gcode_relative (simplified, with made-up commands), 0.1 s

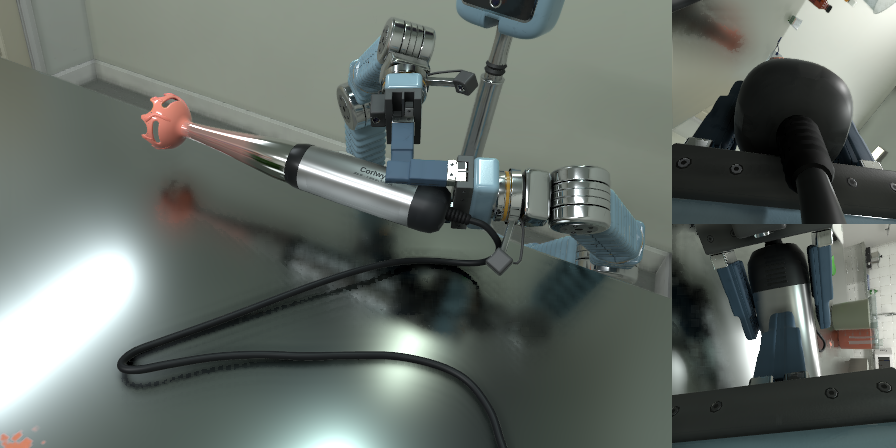R 543 90 1118, 78 49 -39, 42 5 91, 0. L 576 103 1103, 43 -89 -13, 40 5 91, 66. Camera 1139 360 1506, -68 -41 -61, -58 81 10

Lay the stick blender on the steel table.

T1 G91 G1 X0.6 Y-1.4 Z-0.3
T2 G91 G1 X0.0 Y0.0 Z0.0 A0.0 B0.0 C0.0 S55.7
